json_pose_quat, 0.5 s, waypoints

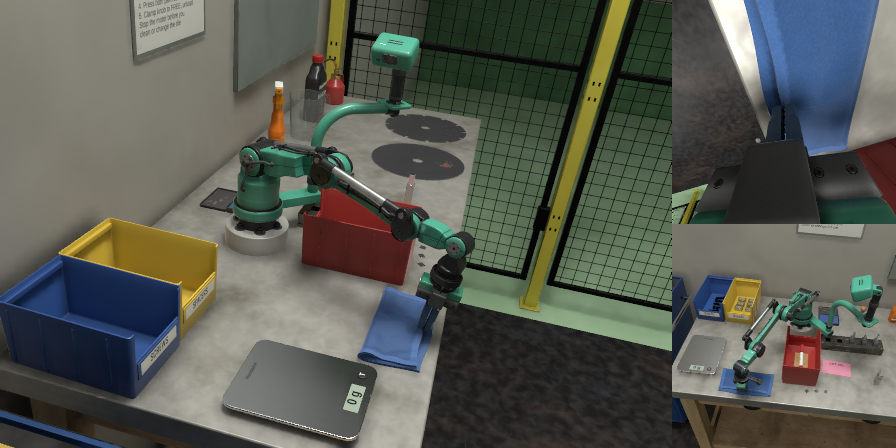R 439 152 909, -12 -13 -98, -70 -69 17, 2. Camera 1120 -511 1595, -74 48 -47, 50 86 10
{"arm": {"position": [0.439, 0.152, 0.909], "rotation": [0.082, 0.920, -0.383, -0.031], "gripper": 0.002}}

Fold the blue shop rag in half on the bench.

{"arm": {"position": [0.441, 0.154, 0.907], "rotation": [0.080, 0.920, -0.383, -0.030], "gripper": 0.020}}
